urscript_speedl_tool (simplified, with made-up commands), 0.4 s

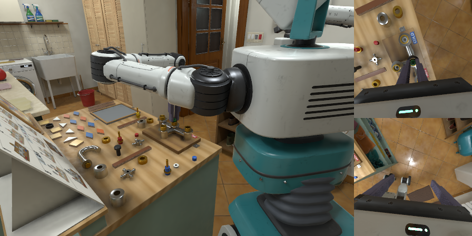R 456 221 852, 0 100 0, 98 0 18, 128. L -21 389 834, -6 99 9, 84 0 54, 19. Base. Camera 481, -1 42 91, 100 2 0

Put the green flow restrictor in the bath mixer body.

right: speedl(in_tool([0.000, 0.000, 0.000, 0.00, 0.00, 0.00]), a=5)
right: rq_move(0)
left: speedl(in_tool([-0.008, 0.001, 0.009, 0.01, -0.09, 0.00]), a=5)
left: rq_move(233)
set_base([0.000, 0.000, 0.000])
